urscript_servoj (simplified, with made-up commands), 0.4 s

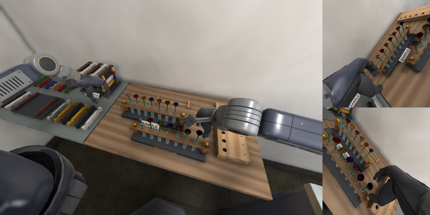R joints 35 95 -84 120 63 -82 69, 419 -58 208, -1 -6 -100, 95 31 -3, 41, tips 15 19 125, 24 75 126, 6 75 126, -10 40 66, -22 39 59. L joints 91 98 -87 94 113 -58 -26, 450 410 228, 0 0 -100, -91 42 0, 32, tips 14 -23 124, 24 -70 125, 6 -70 125, -10 -40 66, -22 -39 59. Torso joints 546. Base. Camera 110 23 627, 66 19 -73, 27 -96 0
right: servoj([0.6068, 1.6509, -1.4712, 2.1007, 1.0959, -1.4251, 1.1983])
right: rq_move(146)
right: set_thumb([0.015, 0.019, 0.125])
right: set_index([0.024, 0.075, 0.126])
right: set_middle([0.006, 0.075, 0.126])
right: set_ring([-0.010, 0.040, 0.066])
right: set_little([-0.022, 0.039, 0.059])
left: servoj([1.5927, 1.7093, -1.5179, 1.6413, 1.9777, -1.0196, -0.4543])
left: rq_move(170)
left: set_thumb([0.014, -0.023, 0.124])
left: set_index([0.024, -0.070, 0.125])
left: set_middle([0.006, -0.070, 0.125])
left: set_ring([-0.010, -0.040, 0.066])
left: set_little([-0.022, -0.039, 0.059])
set_torso([0.546])
set_base([0.000, 0.000, 0.0000])

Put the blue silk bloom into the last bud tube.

right: servoj([0.6266, 1.7115, -1.3680, 2.2167, 1.1636, -1.6384, 1.5098])
right: set_thumb([0.015, 0.018, 0.125])
right: set_little([-0.021, 0.039, 0.059])
left: servoj([1.5924, 1.7078, -1.5193, 1.6409, 1.9767, -1.0186, -0.4551])
left: rq_move(171)
left: set_ring([-0.010, -0.040, 0.065])
left: set_little([-0.021, -0.039, 0.059])
set_base([0.000, 0.000, 0.0003])
